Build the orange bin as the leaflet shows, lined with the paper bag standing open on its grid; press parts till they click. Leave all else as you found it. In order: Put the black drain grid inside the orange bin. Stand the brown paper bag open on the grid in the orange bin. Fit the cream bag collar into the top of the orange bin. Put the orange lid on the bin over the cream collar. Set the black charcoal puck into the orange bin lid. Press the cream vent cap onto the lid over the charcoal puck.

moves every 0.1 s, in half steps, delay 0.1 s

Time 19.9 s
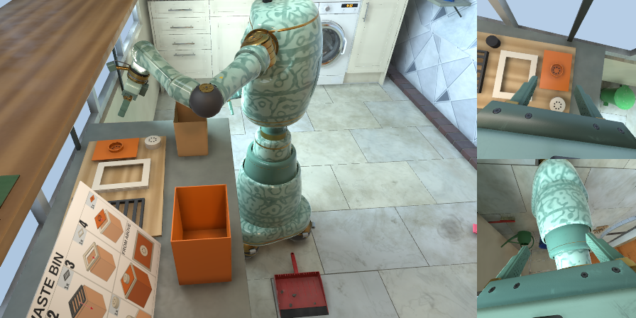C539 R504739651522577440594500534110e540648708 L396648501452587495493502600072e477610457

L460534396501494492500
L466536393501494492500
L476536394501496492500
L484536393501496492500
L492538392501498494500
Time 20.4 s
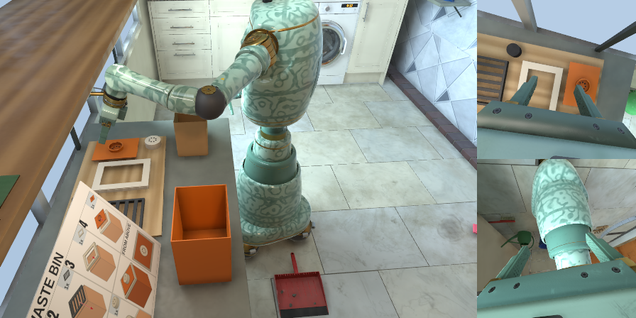C539 R504739651522577440594500534110e540648708 L387657474460591494489501599072e478611456

L500540393501498494500
L510542392501498494500
L518540395501498494500
L529540398501498494500
L537540399501498494500
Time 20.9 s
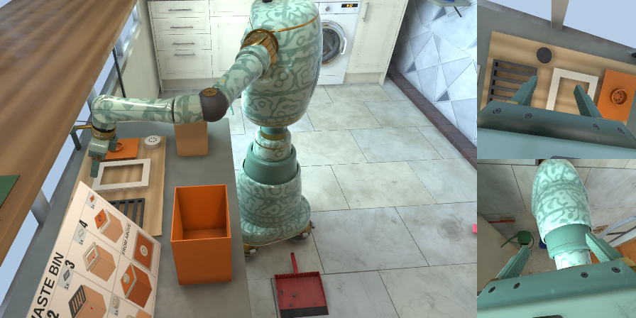C539 R504739651522577440594500534110e540648708 L388667449465593496488500599072e480613455

L546542404501498494500
L548540412499498494500
L545534433
L537528452500500496500
L521516475
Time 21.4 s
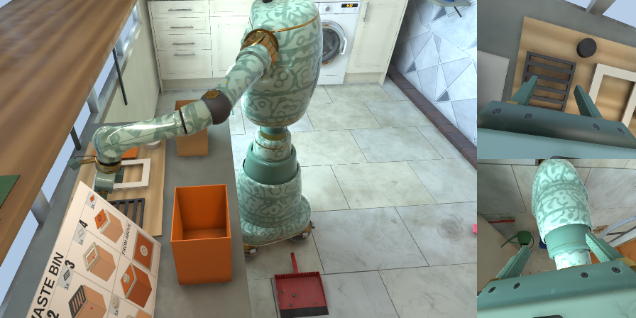C539 R504739651522577440594500534110e540648708 L399677426469595496486500599072e482614454

hold
hold
R500500500 L500498502
L500502502
L498522500
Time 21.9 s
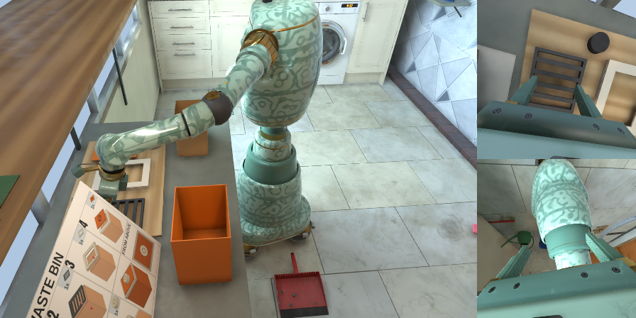C539 R504739651522577440594500534110e540648708 L401680423471595496487500599072e482614454

L496542500
L496548500
L498540500
L500524500
L500508500500500500538
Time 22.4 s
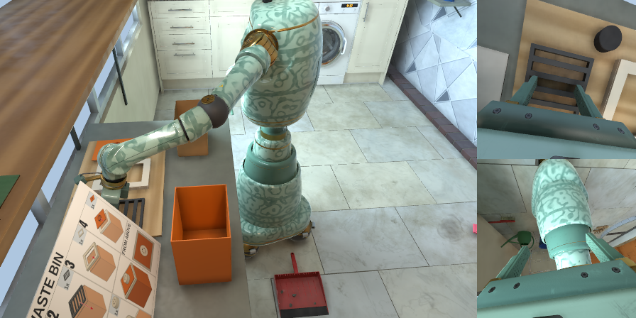C539 R504739650522577440594500534110e540648708 L401689423471596496487500599072e480619456

L500502500
hold
hold
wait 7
L498484498
L490466499500496500500
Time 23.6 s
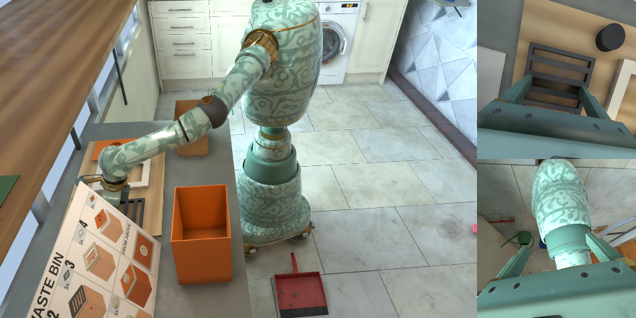C539 R504739651522577440594500534110e540648708 L401690423471596496487500599092e479619457

L470450505500488500500
L449446512500478500500
L434440522500470500500
L431434532500464500500
L442428541498462500500
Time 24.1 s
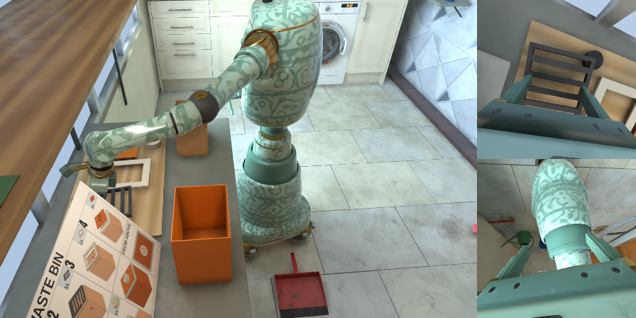C539 R504739651522577440594500534110e540648708 L389676426472596492470499595092e468616463

L453426550498460500500
L468426554500460500500
L479426561500462500500
L493426563500462500500
L508426568500462500500
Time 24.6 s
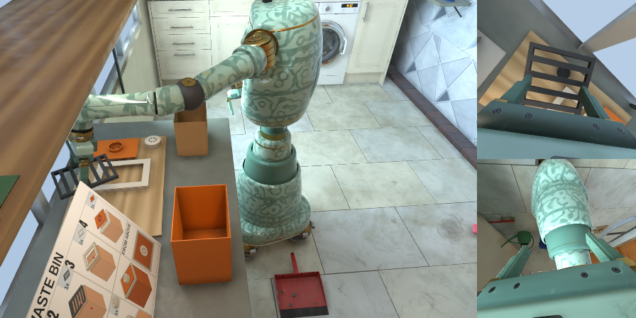C539 R504739651522577440594500534110e540648708 L380657439477596482439500579092e463608466

L524430570500462500500
L539434574500462500500
L554444572502462500500
L564454567502466500500
L560470548502472498500
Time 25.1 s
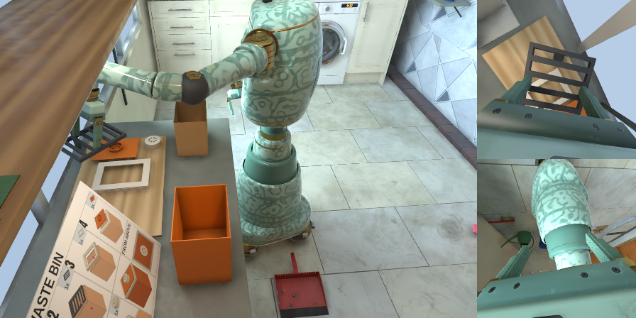C539 R504739651522577440594500534110e540648708 L388641458483595475416499554092e469603461

L546484529502480498500
L526496515502488498500
hold
hold
hold
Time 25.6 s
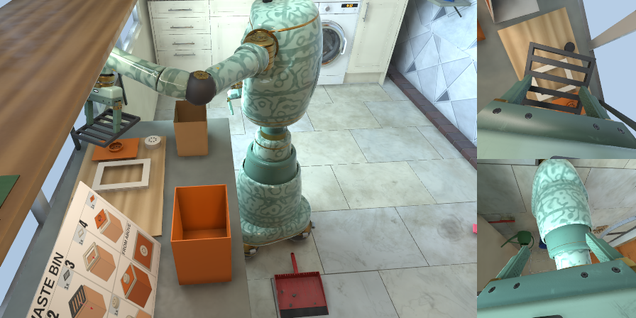C539 R504739651522577440594500534110e540648708 L396638463487595473409499542092e471602460

L502500500
hold
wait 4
B500500506
B500500519
B500500534
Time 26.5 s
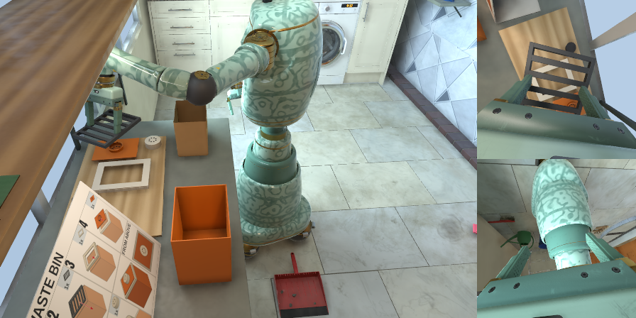C539 R503739650523577440593500536110e538648708 L399638461488596473409500540092e474602458

B500500548
B500500559
B500500567
B500500574
B500500576
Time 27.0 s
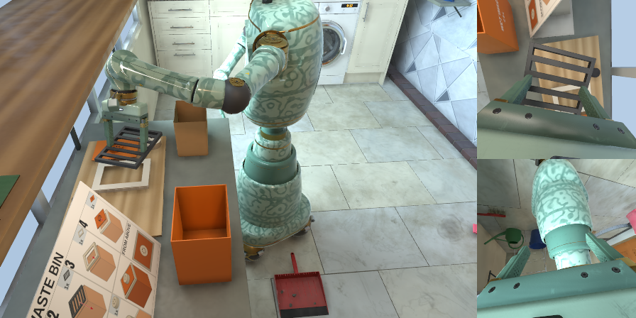C539 R489739640535577446584500555110e510648704 L428638433494596471402500520092e502602447

B500500576
B500500572
B500500564
B500500554
B500500543
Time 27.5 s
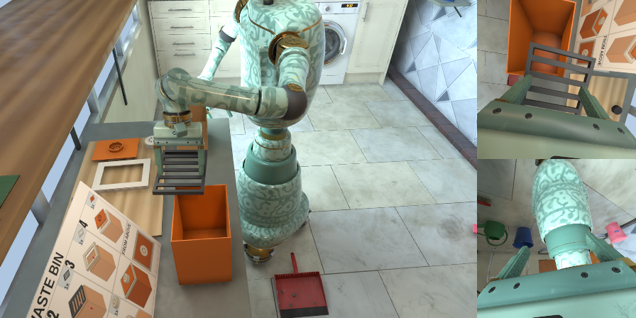C539 R477739627547577456569500572110e486648695 L465638411500596471400500497092e531602442

B500500529
B500500514
hold
hold
hold
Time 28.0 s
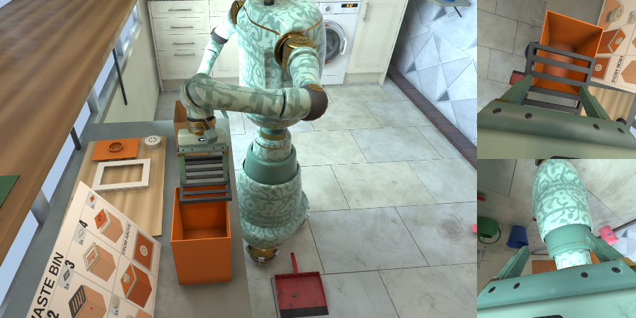C539 R474739622550577459564500577110e475648690 L477638406503596471401500490092e544602441

hold
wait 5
L500504478504500496500
L499506454507502491500e466486504
L497508438511502489500e451474508
L497508436509502489500
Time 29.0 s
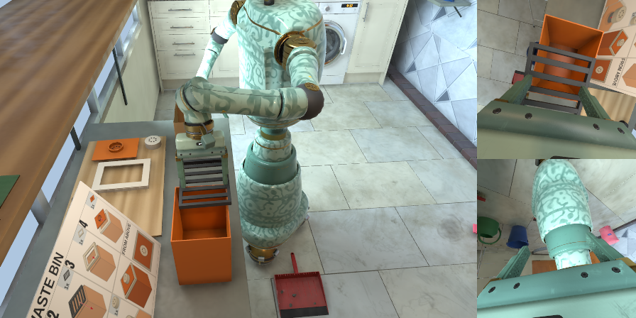C539 R474739622550577459564500577110e475648690 L477639402505596473401503490092e540601442

L497512442507500491500
L497516452505500493500
L496520468e455496511
L494522481
L495520489496502502500
